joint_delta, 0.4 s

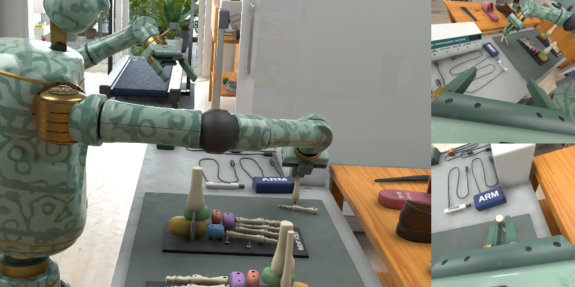R joints 99 24 -100 49 -62 65 -82, 693 -102 101, 19 68 -71, 96 -27 0, 11. L joints 50 79 -15 115 -82 81 -46, 462 284 278, 37 -73 -57, -86 -51 9, 110. Torso joints 272. Base. Camera -12 -1537 635, 30 91 -28, 95 -30 6

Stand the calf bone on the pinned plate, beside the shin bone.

R549550496588486500555489 L499501501501501499501500
